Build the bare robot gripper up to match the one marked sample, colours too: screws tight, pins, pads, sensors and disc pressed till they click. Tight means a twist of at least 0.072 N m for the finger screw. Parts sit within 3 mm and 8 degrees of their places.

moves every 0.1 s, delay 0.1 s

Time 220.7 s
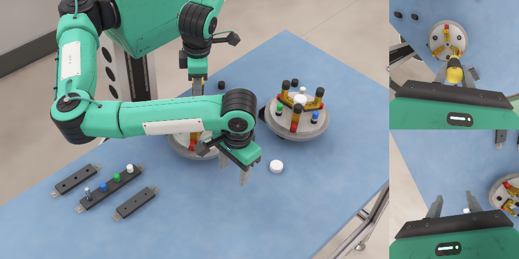C548 R525728415501600500434500575056e436694432 L504716474500600501503501400032e539623551

hold
L499505502500502500500
L499510502500506500500
L500507501500515500500
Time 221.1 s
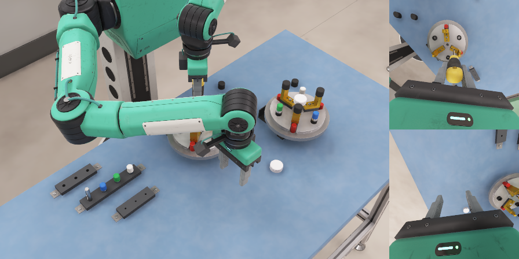C548 R525728415501600500434500575056e436694432 L503718474500600501501501400032e539623551

L500504501500527500500
L500504500500541500500
L500504500500552501500e524520490
L500504499500557501500
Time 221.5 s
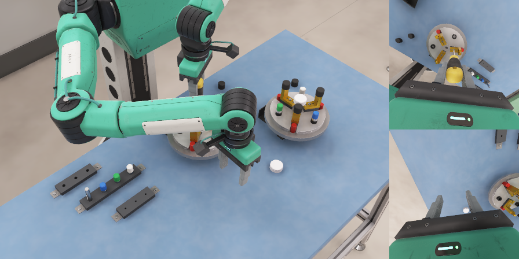C548 R525729415501600500434500575056e436694432 L503718473501600501445502416032e547629548

L499504500500559501500
L499504500499559501500
L499504500499559502500
L499504500499559502500e520525491
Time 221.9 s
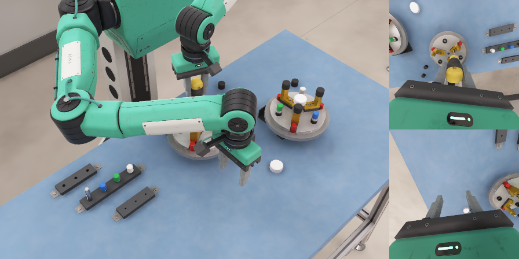C548 R525728415501600500434500575056e436694432 L503718473501600502401501490032e557638544

L498504501499558502500e517523492
L498504501499559501500e517525492
L498504502499559501500e516526492
L499504502500559502500e515525493
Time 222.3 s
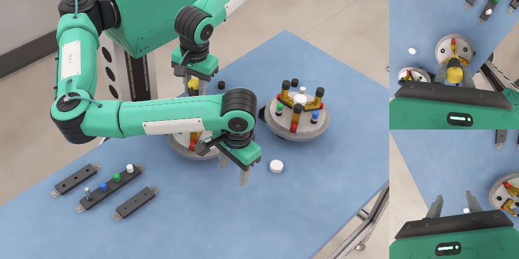C548 R525729415501600500434500575056e436694432 L502718473501600502428500569032e563647541

L500504502500559502500e514524493
L500504503500559502500e513525493
L500504503499559502500e511524494
L500504502500559502500e510523495
